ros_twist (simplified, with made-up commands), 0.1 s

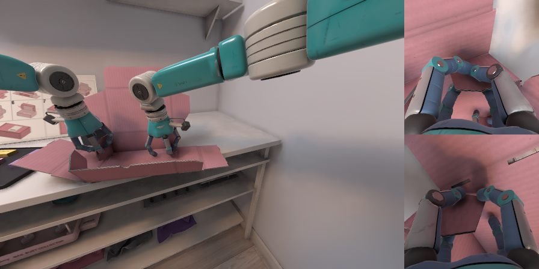R 593 -73 826, 19 -16 -97, -6 98 -17, 52, tips 0 -20 125, 18 0 123, 0 45 124, -15 0 118. L 641 135 846, 26 -12 -96, 91 36 20, 3, tips 0 0 120, 9 0 117, 0 -16 119, -14 0 118. Base. Head -21 23. Camera 163 -34 1057, 86 -33 -39, -36 -93 0

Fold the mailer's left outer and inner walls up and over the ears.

right_twist: {linear: {x: -0.003, y: 0.004, z: 0.005}, angular: {x: 0.00, y: 0.01, z: -0.09}}
right_gripper: {position: 0.043}
right_thumb: {thumb_x: 0.000, thumb_y: 0.026, thumb_z: 0.021}
right_index: {index_x: 0.000, index_y: 0.000, index_z: 0.000}
right_middle: {middle_x: 0.000, middle_y: 0.000, middle_z: 0.000}
right_ring: {ring_x: 0.000, ring_y: 0.000, ring_z: 0.000}
left_twist: {linear: {x: 0.000, y: 0.000, z: 0.000}, angular: {x: 0.00, y: 0.00, z: 0.00}}
left_gripper: {position: 0.000}
left_thumb: {thumb_x: 0.000, thumb_y: 0.000, thumb_z: 0.000}
left_index: {index_x: 0.000, index_y: 0.000, index_z: 0.000}
left_middle: {middle_x: 0.000, middle_y: 0.000, middle_z: 0.000}
left_ring: {ring_x: 0.000, ring_y: 0.000, ring_z: 0.000}
cmd_vel: {linear: {x: 0.000, y: 0.000}, angular: {z: 0.00}}
head: {pan: 0.00, tilt: 0.00}
